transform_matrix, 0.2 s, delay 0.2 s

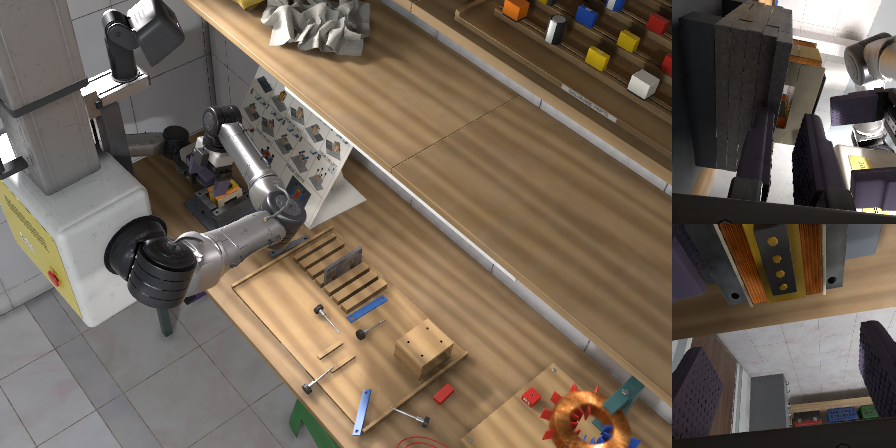R 400 161 147, -34 2 -94, -5 -100 0, 94. L 443 220 74, -6 -100 -3, -1 -3 100, 17. Base. Camera -344 -1048 1544, 47 47 -74, 73 -68 3
right matrix: 0.940 -0.054 -0.338 0.400 -0.049 -0.999 0.021 0.161 -0.338 -0.003 -0.941 0.147; gripper: 0.094
left matrix: 0.998 -0.006 -0.055 0.443 -0.055 -0.032 -0.998 0.220 0.004 0.999 -0.033 0.074; gripper: 0.017
base: 0.000 0.000 0.000

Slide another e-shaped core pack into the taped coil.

left matrix: 0.998 -0.007 -0.056 0.443 -0.056 -0.031 -0.998 0.211 0.005 1.000 -0.031 0.074
